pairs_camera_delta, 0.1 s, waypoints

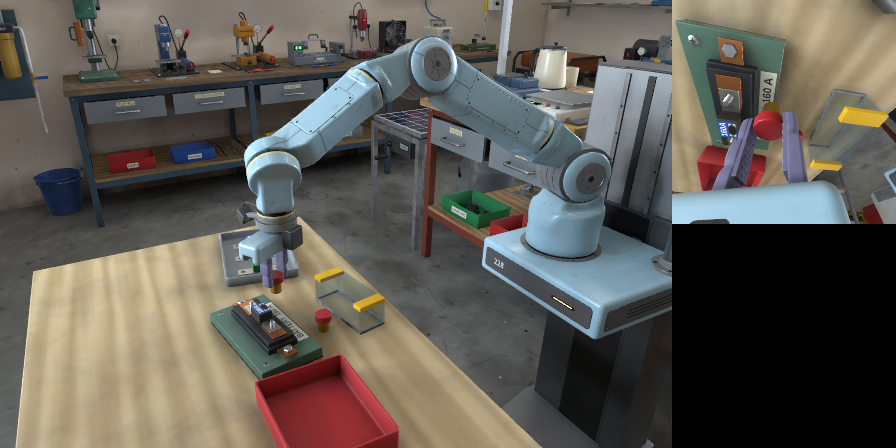R -99 85 928, 2 91 41, 53 -36 77, 28. Base. Camera 1399, -2 -91 -42

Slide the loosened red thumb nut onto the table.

position x=+34 y=+27 z=+41 rotation rx=-0.1 ry=+0.9 rz=+0.3 grip=-28 | base forward=+0 left=+0 turn_left=+0.0
